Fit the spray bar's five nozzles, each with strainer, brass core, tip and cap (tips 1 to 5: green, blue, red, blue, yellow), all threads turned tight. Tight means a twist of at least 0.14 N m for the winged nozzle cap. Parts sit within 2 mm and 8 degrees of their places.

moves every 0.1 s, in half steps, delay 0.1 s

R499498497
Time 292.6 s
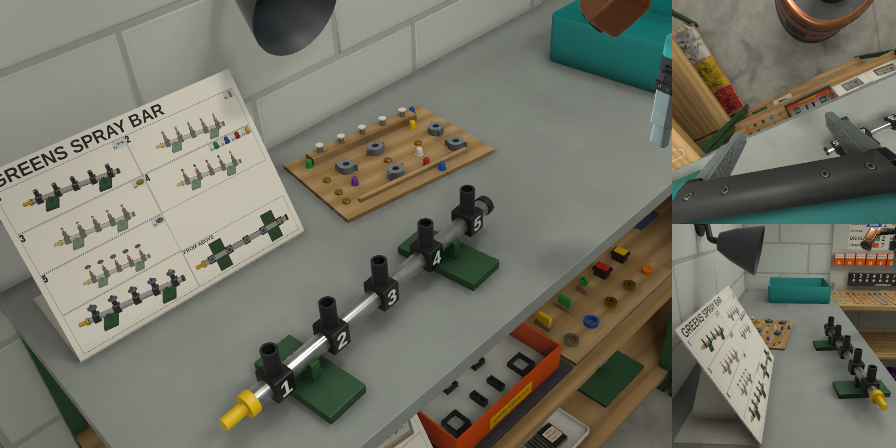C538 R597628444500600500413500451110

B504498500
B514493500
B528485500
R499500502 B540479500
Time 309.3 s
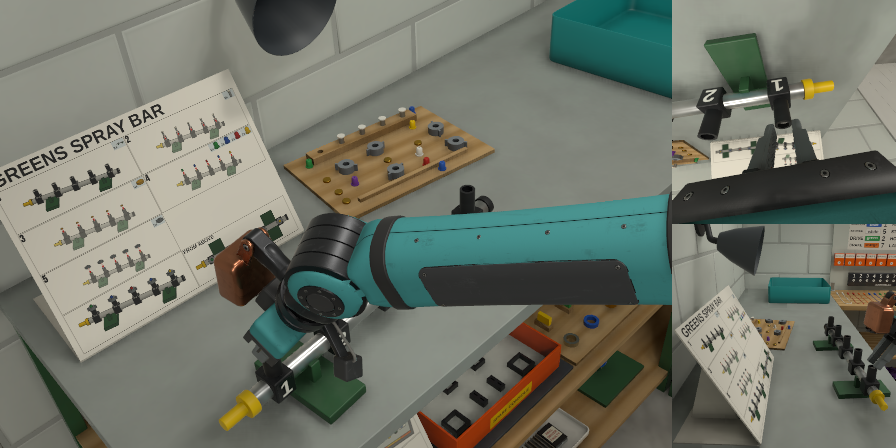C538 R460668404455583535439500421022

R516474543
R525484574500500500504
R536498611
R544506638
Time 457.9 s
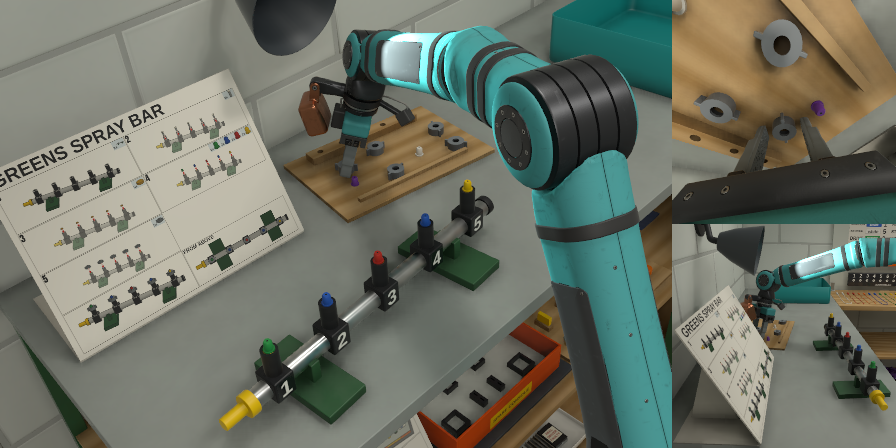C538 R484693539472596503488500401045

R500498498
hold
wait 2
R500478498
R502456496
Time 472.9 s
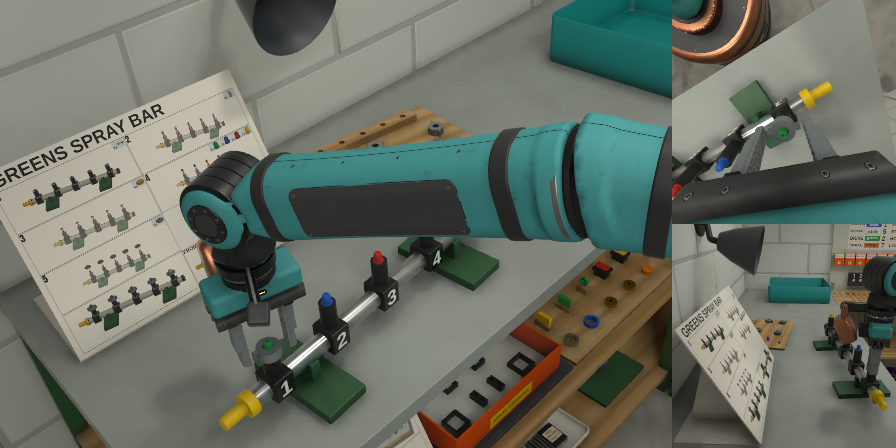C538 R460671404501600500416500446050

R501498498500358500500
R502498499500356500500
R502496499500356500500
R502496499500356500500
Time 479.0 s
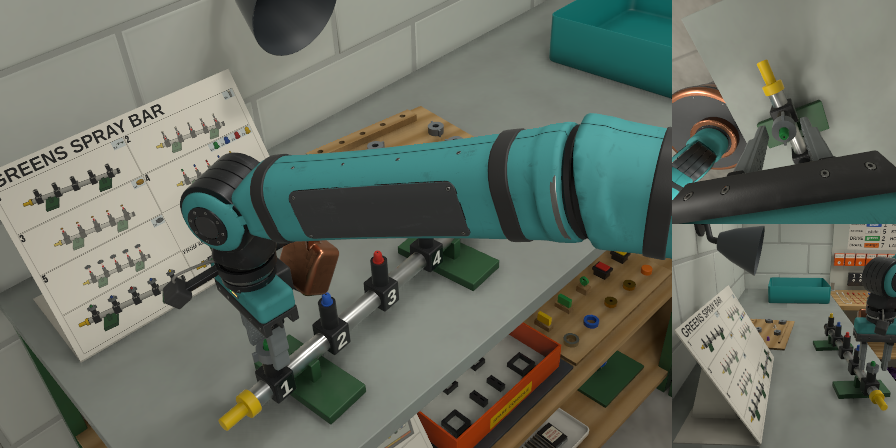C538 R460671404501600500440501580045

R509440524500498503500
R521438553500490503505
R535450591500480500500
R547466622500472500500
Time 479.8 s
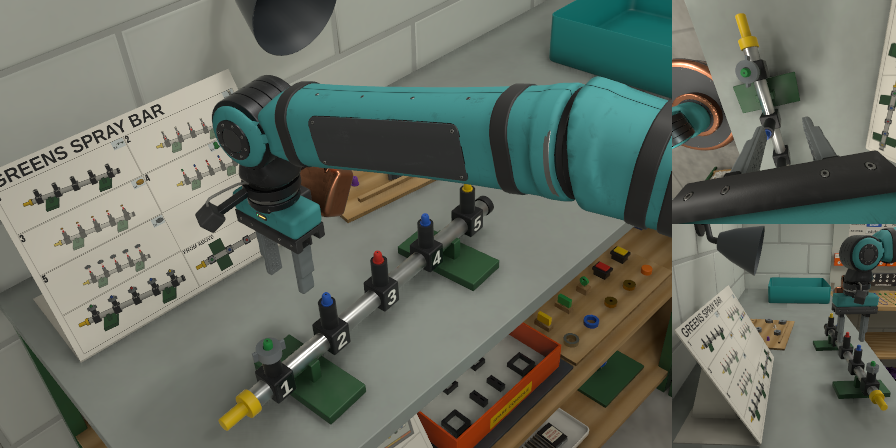C538 R468660428500600499425501567050

R563518658503426500500
R563522659503418501500
R562524657502414499500
R561526657502410499500
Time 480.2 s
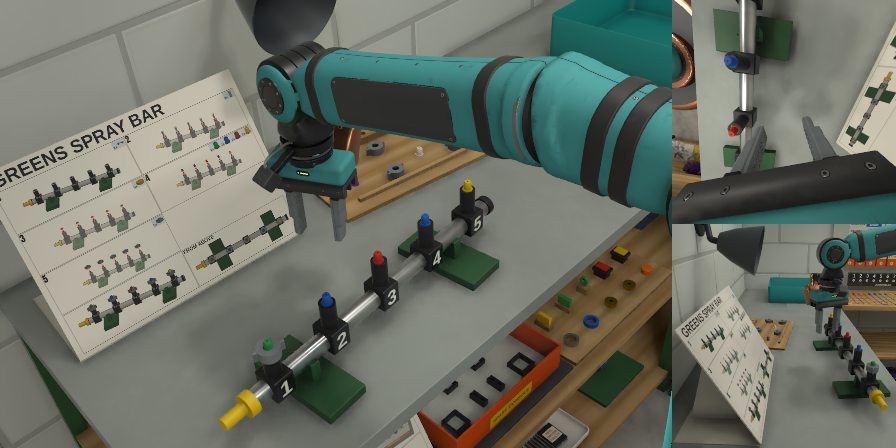C538 R478662453500600499406500534050

R561526656502408500500
R561530656502410500500
R561532657500414500500
R562534657500418500500
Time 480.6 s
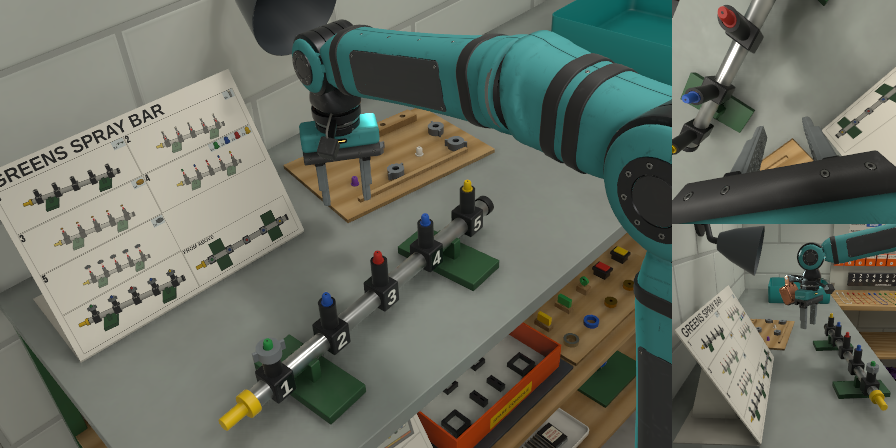C538 R487667478500600499401500485050

R561536657502426501500
R561540655502434501500
R560544653502444501500
R559550649500454500500
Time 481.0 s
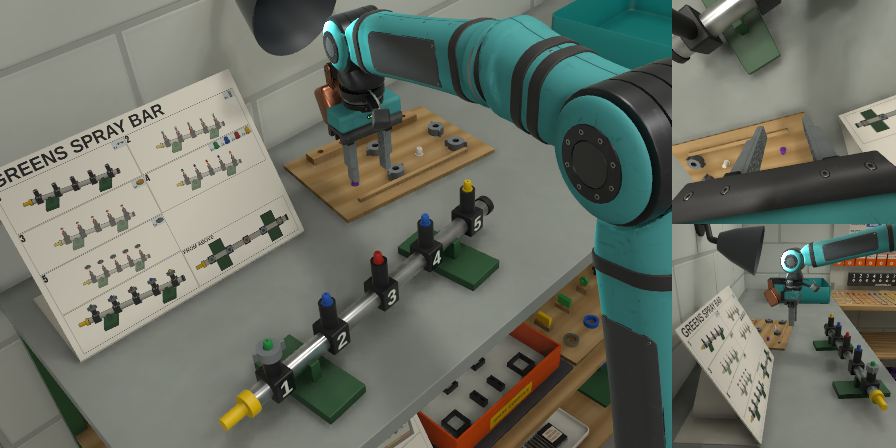C538 R497672503500600499416500446050

R552558634500462500500
R544562612501472498500
R530560576501482499500
R519552543
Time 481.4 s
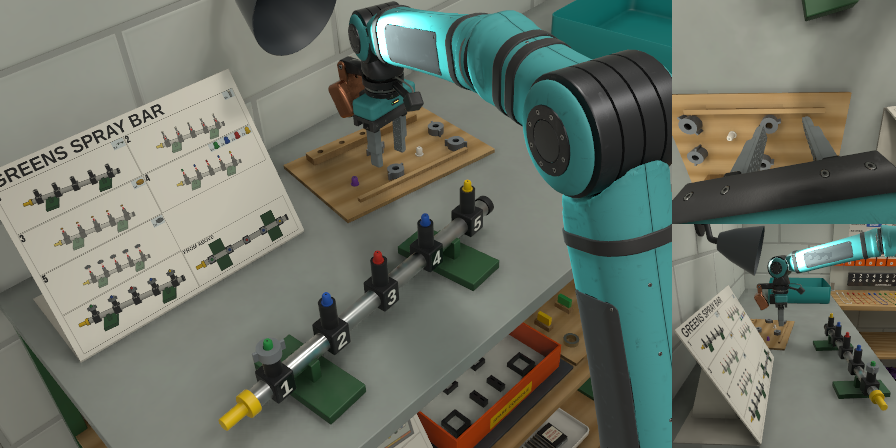C538 R505681526500600498431499428050

R508536517
hold
R500506500
hold
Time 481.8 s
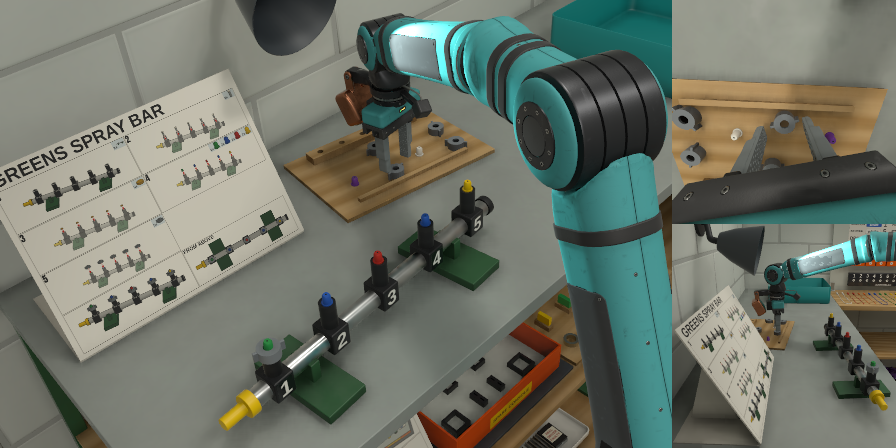C538 R507688531501600499433500425050

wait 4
R497496497
hold
hold
hold
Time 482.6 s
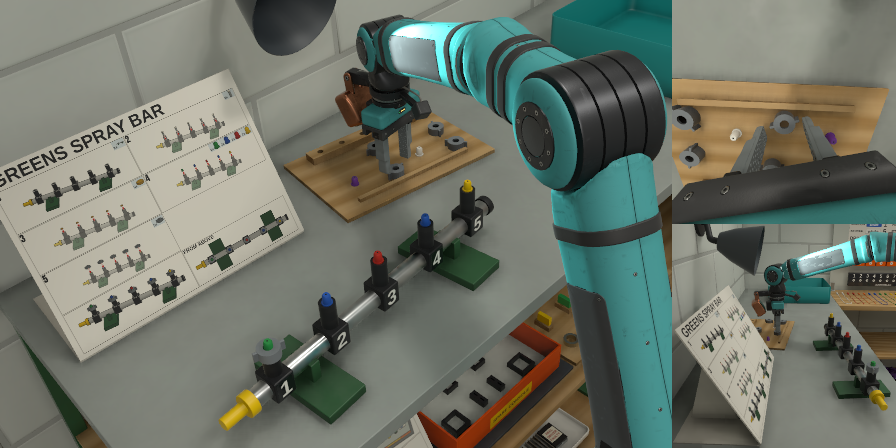C538 R507689531501600499433500425050

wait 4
R500506497501498501500
R502516496
R502524496500496500500
R500524497500498500500
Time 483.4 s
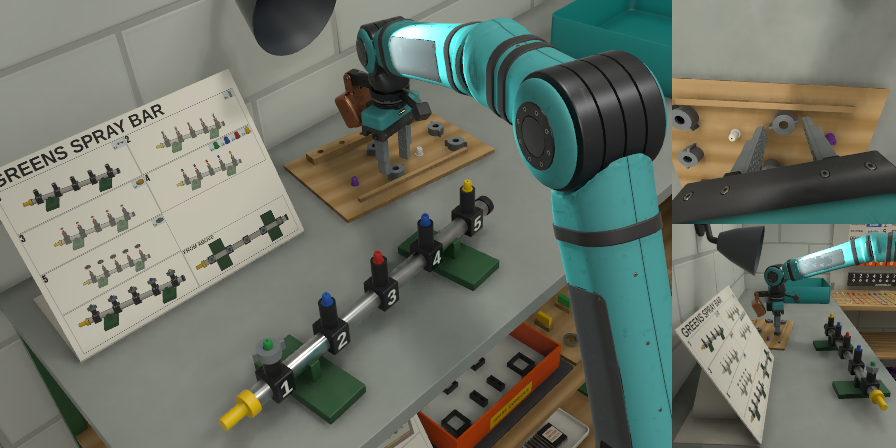C538 R507690531500600499434500425050

R500518500
hold
hold
R500498497500500500488
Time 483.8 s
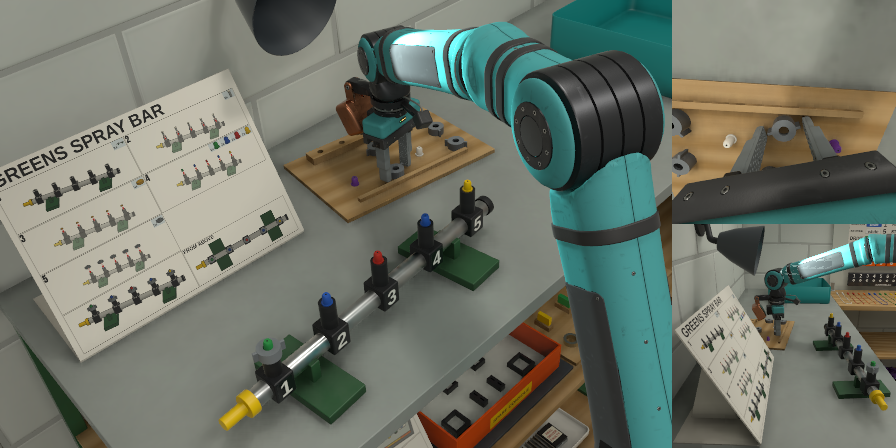C538 R507693531500600499435500424050

hold
hold
hold
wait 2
R500476497
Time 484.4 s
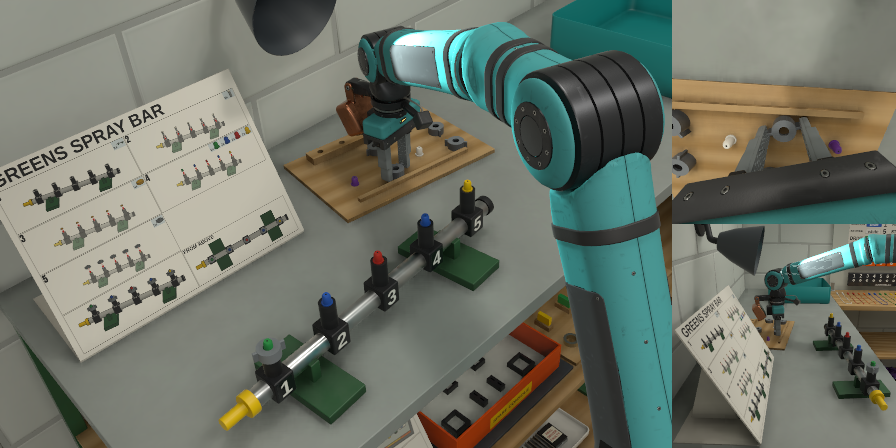C538 R507693531500600499435500424043

R499454496
R496430480500496500500
R489418460500492500500
R479418423500484500500
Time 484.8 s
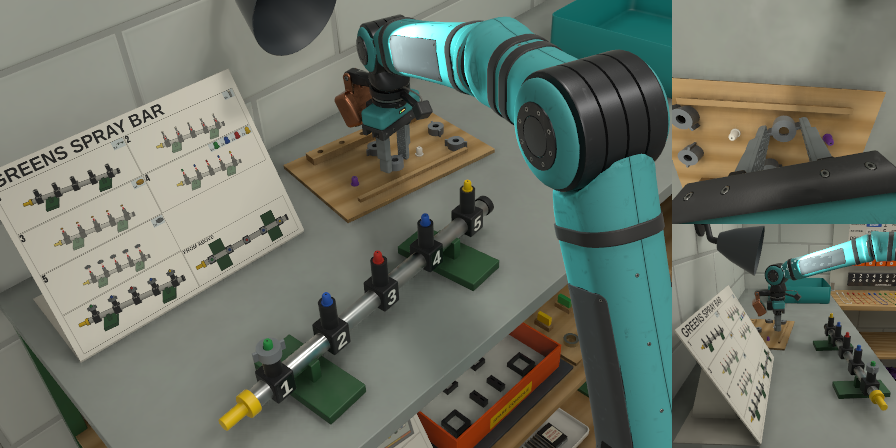C538 R507687530500600499435500424043

R469422388500476500500
R461434359500468500500
R459442346500460500500
R457454338500450500500
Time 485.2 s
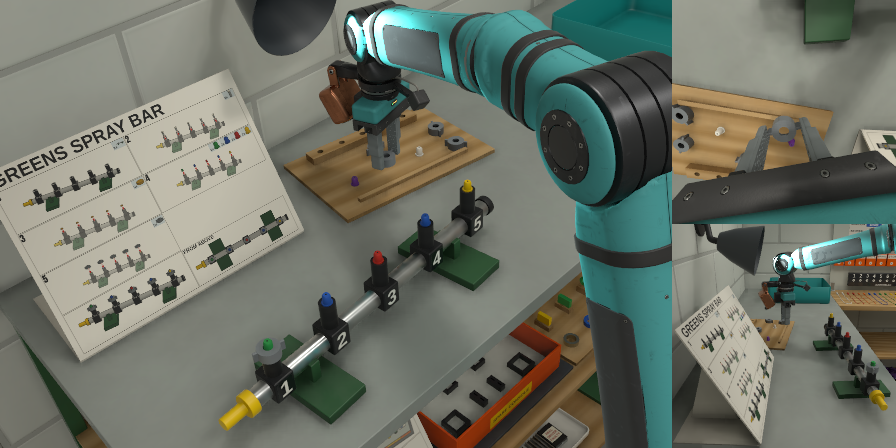C538 R502675513501600500446500416043

R458460336500442500500
R457464333498436501500
R457466334498432501500
R456470333498430501500
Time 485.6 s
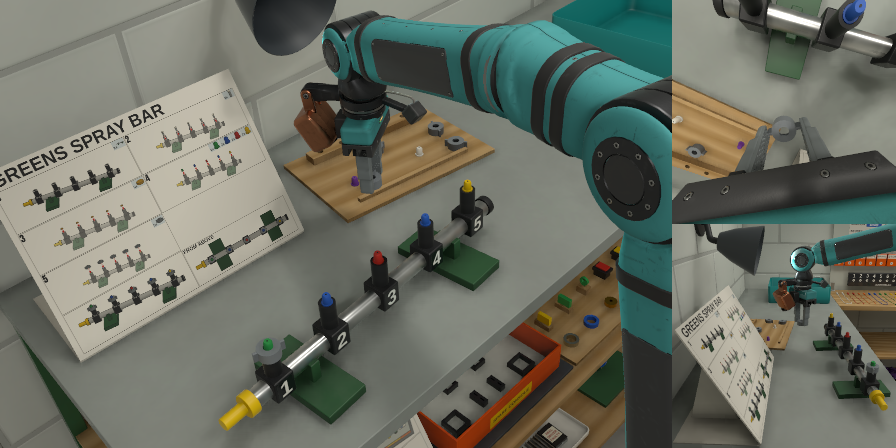C538 R495669487501600500475501403043

R457472333498432500500
R455474332498436502500
R455474333498442502500
R456476332498452502500
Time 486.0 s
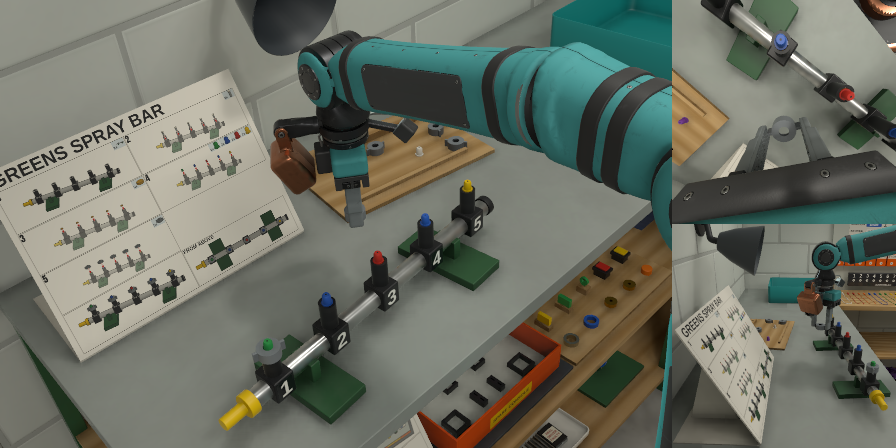C538 R488665461501600501511500401043

R456476336500460500500
R460482346500468500500
R464486361498476501500
R472496392497484501500
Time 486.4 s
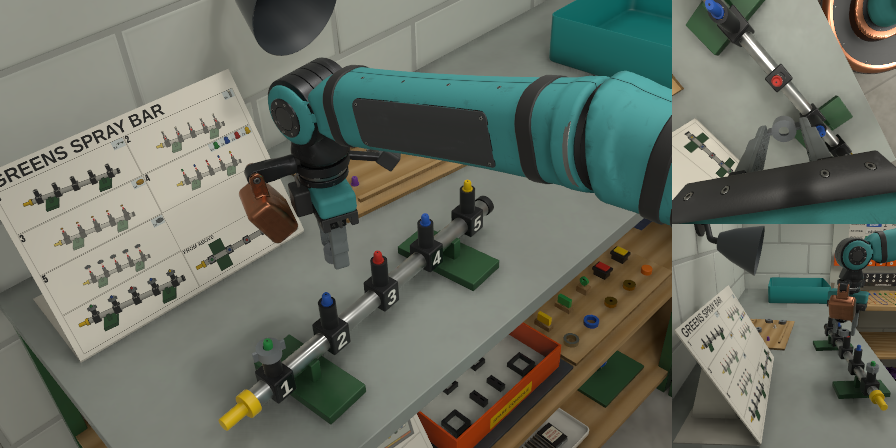C538 R481661435501600501533501406043

R481504425
R489508457
hold
hold
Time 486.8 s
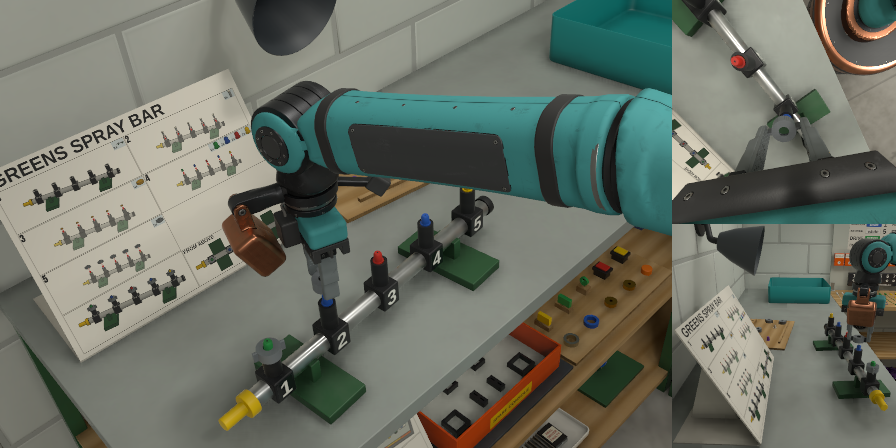C538 R478662424500600500538500407043

R502498496
hold
hold
hold
hold
R503498499
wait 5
R502500501
R502506501
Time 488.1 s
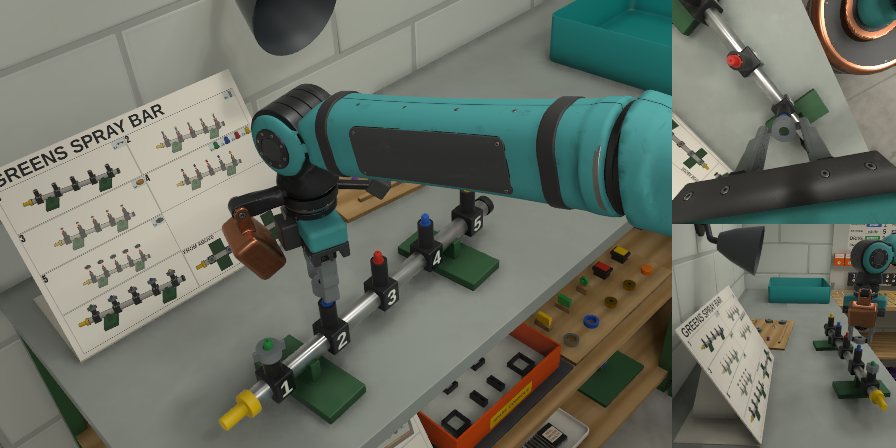C538 R478662423500600500538500407043

R502510501
R503512499
R503512499
R503512499
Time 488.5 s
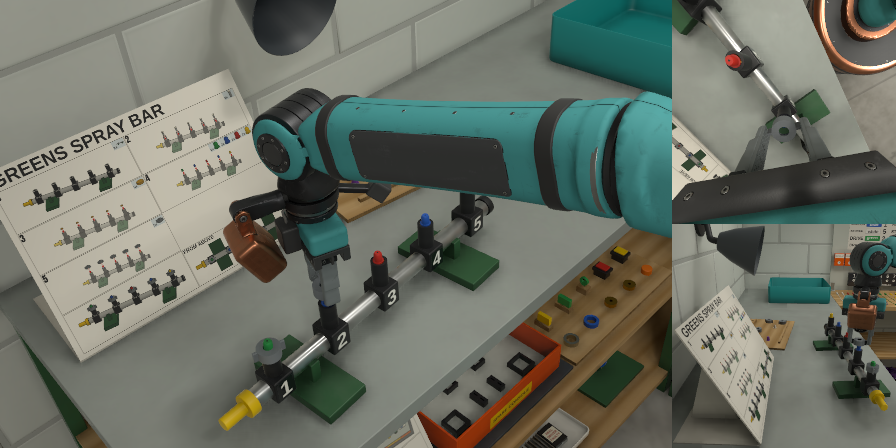C538 R478664423500600500538500407043

R501512498
R501514498
R501514498
R503514499
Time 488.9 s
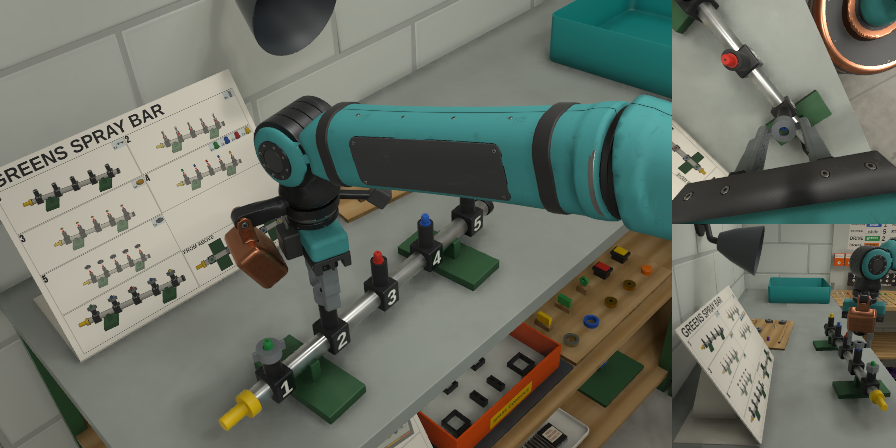C538 R478667423500600500538500407043

R503512499
R503512499
R501512498
R501514498
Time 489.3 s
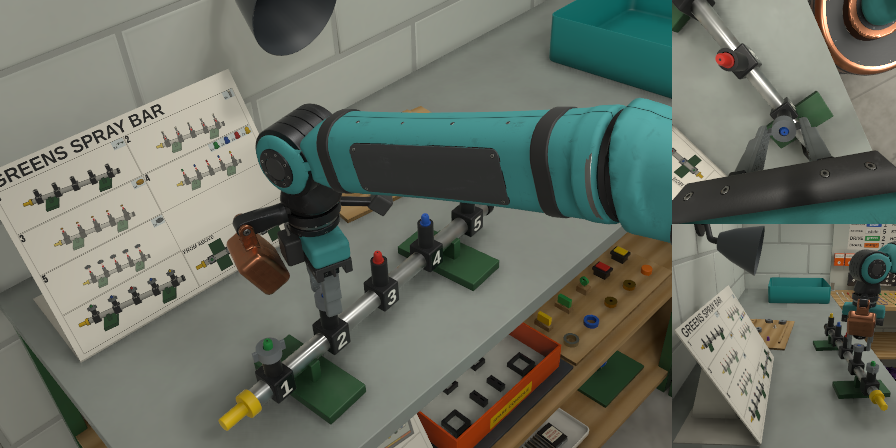C538 R478669423500600500538500407043

R501510498
R503506499
R503498499
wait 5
R502498501500544500500
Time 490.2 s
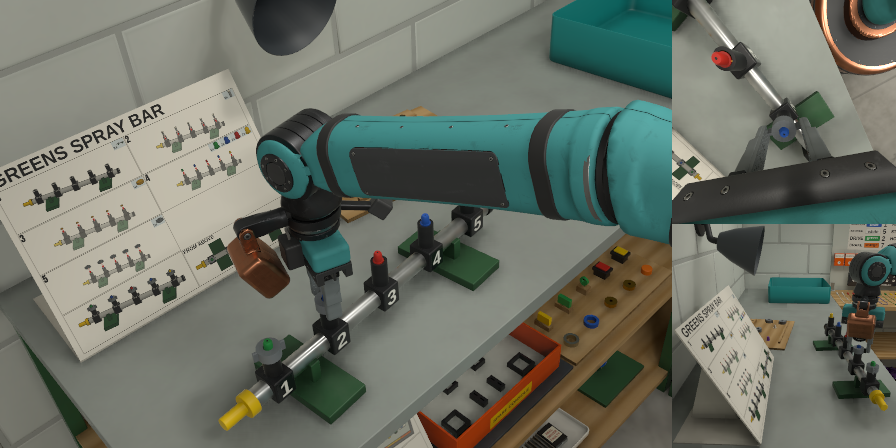C538 R478670423500600500538500407043

R502498501500588500500
R502498501500622500500
R502498500500636500500
R502498500500640500500
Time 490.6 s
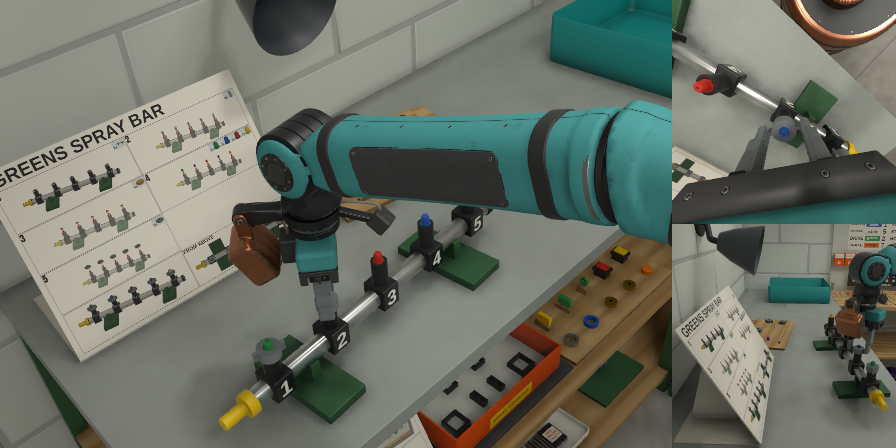C538 R478670423500600500494500400043

R502498500500644500500
R502498499500644500500
R502498499502644499500
R501498499501642499500
